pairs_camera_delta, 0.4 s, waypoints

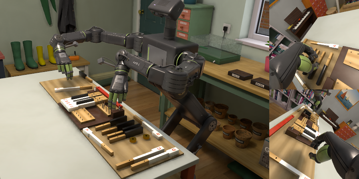R -364 -70 1535, 8 97 23, 46 17 -87, 19, tips 15 30 124, 24 64 126, 7 63 125, -10 40 66, -22 39 59. L -96 70 1232, -14 93 34, 6 -33 94, 15, tips 15 -31 124, 24 -62 125, 7 -62 126, -10 -40 66, -21 -39 60. Base. Camera 675, 4 -92 -40

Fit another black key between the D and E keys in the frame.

R: position x=+0 y=+0 z=+1 rotation rx=+0.1 ry=+0.0 rz=+0.0 thumb thumb_x=+0 thumb_y=+1 thumb_z=+0 index index_x=+0 index_y=+0 index_z=+0 middle middle_x=+0 middle_y=+0 middle_z=+0 ring ring_x=+0 ring_y=+0 ring_z=+0 little little_x=+1 little_y=+0 little_z=+0 | L: position x=+1 y=+6 z=+18 rotation rx=+5.7 ry=-28.1 rz=-15.8 thumb thumb_x=+0 thumb_y=+0 thumb_z=+0 index index_x=+1 index_y=-1 index_z=+1 middle middle_x=+0 middle_y=+0 middle_z=+0 little little_x=+0 little_y=+0 little_z=+0 | base forward=+0 left=+0 turn_left=+0.0
